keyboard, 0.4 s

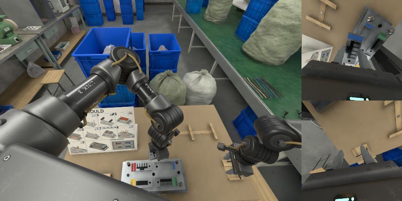R 357 616 141, 0 100 0, 20 0 98, 52. L 36 613 196, -1 100 0, 28 0 -96, 40. Base. Camera 802, 0 76 66, 100 0 0

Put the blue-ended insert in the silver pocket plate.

L> d28 f61 s29 e11 x10
